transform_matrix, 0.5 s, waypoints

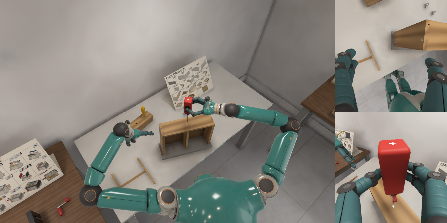R 510 46 472, 47 83 -30, 88 -48 4, 35, tips 0 -23 143, 12 29 147, -12 29 147. L 420 336 338, 29 -28 -91, 10 -94 32, 126, tips 0 75 145, 12 -74 146, -12 -74 146. Base. Camera -203 241 1403, 60 -6 -80, -13 -99 -2
right matrix: 0.110 0.877 0.469 0.510 0.279 -0.480 0.832 0.046 0.954 0.039 -0.298 0.472; gripper: 0.035; thumb: 0.000 -0.023 0.143; index: 0.012 0.029 0.147; middle: -0.012 0.029 0.147
left matrix: 0.952 0.097 0.291 0.420 0.182 -0.943 -0.280 0.336 0.247 0.320 -0.915 0.338; gripper: 0.126; thumb: 0.000 0.075 0.145; index: 0.012 -0.074 0.146; middle: -0.012 -0.074 0.146
base: 0.000 0.000 0.000

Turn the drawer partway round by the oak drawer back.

right matrix: 0.149 0.800 0.581 0.521 0.261 -0.599 0.757 -0.016 0.954 0.039 -0.298 0.503; gripper: 0.020; thumb: 0.000 0.016 0.119; index: 0.012 -0.010 0.130; middle: -0.012 -0.010 0.130
left matrix: 0.874 0.399 0.276 0.439 0.457 -0.868 -0.194 0.279 0.163 0.296 -0.941 0.337; gripper: 0.112; thumb: 0.000 0.067 0.145; index: 0.012 -0.065 0.146; middle: -0.012 -0.066 0.146
